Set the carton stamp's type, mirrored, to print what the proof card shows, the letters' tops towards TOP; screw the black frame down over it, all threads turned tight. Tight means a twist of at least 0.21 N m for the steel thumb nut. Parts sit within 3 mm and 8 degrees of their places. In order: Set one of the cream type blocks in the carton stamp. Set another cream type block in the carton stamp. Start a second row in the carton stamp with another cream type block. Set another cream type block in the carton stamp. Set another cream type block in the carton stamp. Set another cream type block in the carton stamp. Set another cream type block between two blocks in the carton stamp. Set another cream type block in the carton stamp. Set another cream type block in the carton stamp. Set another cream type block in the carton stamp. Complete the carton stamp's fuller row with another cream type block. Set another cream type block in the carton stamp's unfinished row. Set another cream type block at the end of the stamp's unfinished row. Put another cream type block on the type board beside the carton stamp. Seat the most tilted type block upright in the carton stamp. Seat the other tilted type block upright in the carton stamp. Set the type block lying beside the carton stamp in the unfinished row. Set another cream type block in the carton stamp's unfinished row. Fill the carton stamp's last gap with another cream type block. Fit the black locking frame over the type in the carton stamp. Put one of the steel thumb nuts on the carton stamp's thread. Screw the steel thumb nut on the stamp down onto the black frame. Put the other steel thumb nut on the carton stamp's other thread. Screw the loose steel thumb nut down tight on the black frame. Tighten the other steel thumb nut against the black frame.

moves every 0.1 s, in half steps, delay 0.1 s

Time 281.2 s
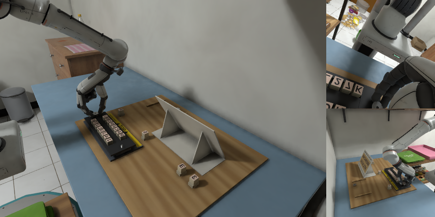C530 R427618439500600497402499478018t520544676i533585678m509583678r486560580l469559573e382506405

R502500494503532499500
hold
R501500496503502499500
hold
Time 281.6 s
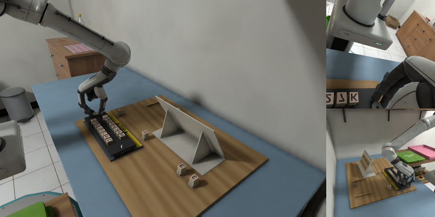C530 R427619440499600498400499498018t520544676i533585678m509583678r486560580l469560572e382505402

hold
Rt502506499i500496499m499496499
R502496494500496500500t501502500i500499500m500499500
R502496494500474500500t500499500i500501500m500501500
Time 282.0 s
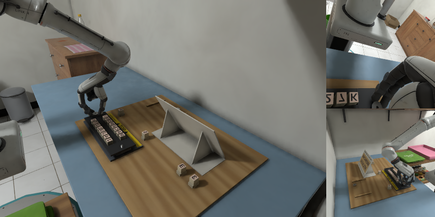C530 R427618439500600498400500498019t520544676i534585678m509583678r486560580l469560572e381505402

R501498496501448498500t500499500i499501500
R501500498501420498500t500498500i500502500m500501500
R501500498498400499500t500497500i500502500m500502500
R501498498498392499500t500495500i500507500m500507500r500499502l500499502
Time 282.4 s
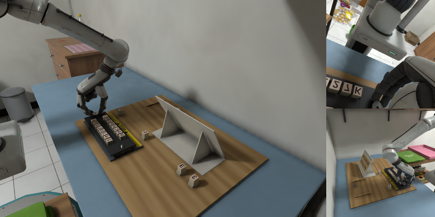C530 R427618439500600500412500453022t520542676i533587678m509585678r486560580l469560572e379506408

R501498498498390499500t501497500m500510499r500498506l500500504
R501498498498388499500t501499500r500498505l500498505
R498498499499388497500m500503500r500498510l501497508
R498498499499388497500m500499500r500499507
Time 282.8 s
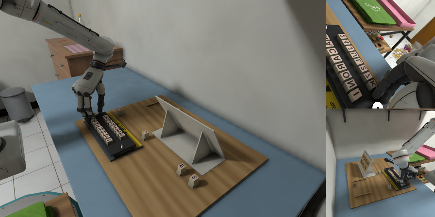C530 R428618439500600500477500403034t521539676i533593678m509595678r486558585l468558577e367501408

R498498499499390497500r500499506l501500504
R498498499499388497500r500500503l501500502
R498496499499390497500l501500502
R498498499500394500500m500501501
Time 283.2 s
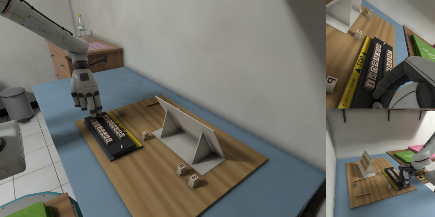C530 R428618440501600499557499418033t521539676i533594678m509593677r486557593l470556583e352494395

R497500497500396500500l500499501
R497498497503414499500
R496498499503436499500
R498498499503466499500
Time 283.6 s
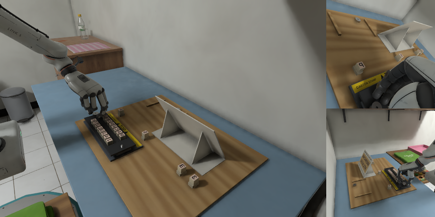C530 R428618440500600499597500476033t521539676i533594678m509592678r486557594l469555584e340492380

R499500497503490499500
hold
hold
R500500500501494498500t500502501i501496500m500497500
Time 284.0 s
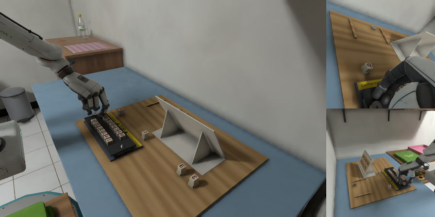C530 R427618440501600500599499485033t521539676i533594678m509593678r486557594l469555584e339492379

R502502501500488500500t500504501i501494500m500495500
R501502498500492500500t500505500i500493500m500495500
R501500498t500507500i500493500m500495500
Rt500502500i500493500m500495500
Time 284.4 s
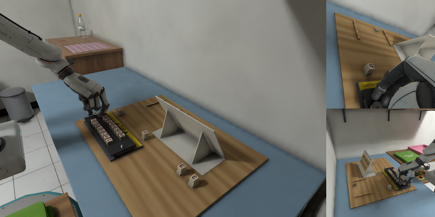C530 R428619440501600499600499491024t521543677i534587679m509588678r486557594l469555584e338492378

R501500498500504500500i500493500m500495500
R501500498500522500500t500501499i500498499m500494500
R501500498500544500500t500508498i499497498m500499499
R500500500500566500500t501512497i499496498m500499498r500500497l501501498
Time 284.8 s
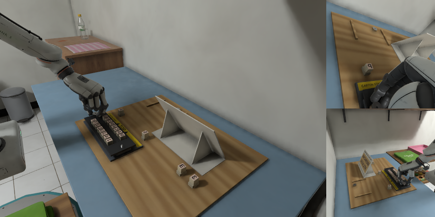C530 R428618440501600500598499479019t521542677i534583679m509583679r486557594l469555584e341492381

R500500500500584500500t502515496i498494498m500498497r500500496l501501496
R502500501499594502500r500500496
R503500499499598502500t503513497m500497499r500500496l501501496
R503500499499600502500r500500496l501501497
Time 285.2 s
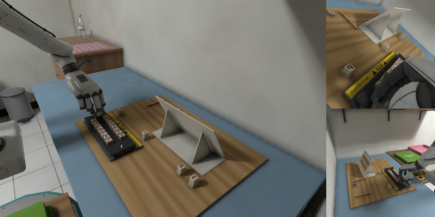C530 R428618440502600500566499425017t520545677i534583678m509584677r486557589l470556580e353494397

R503500499499600502500r500501496l501501497
R503500499499602502500r500501496l500501497
R503500497499602502500
R503500497501602503500t504512497i499493498r499501496l500501497
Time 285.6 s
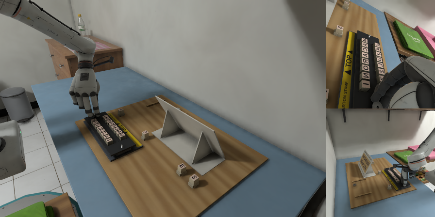C530 R428618440502600499494499400017t520545677i534583678m509585678r486558585l470558576e367501409

R501500496502600501500
R501500496502602501500t507512497m500496498r499501497l500501497
R503500497502602501500t513513497r500502498
R504500495502600501500
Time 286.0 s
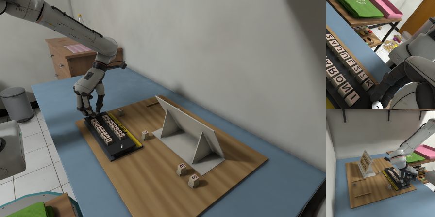C530 R427618440501600498427499432017t515546676i535584679m509584677r486559581l469559573e378506410

R503500493502596501500
R502500494502580501500r499502499
R502500494503556499500
R500500494504530500500t505511498
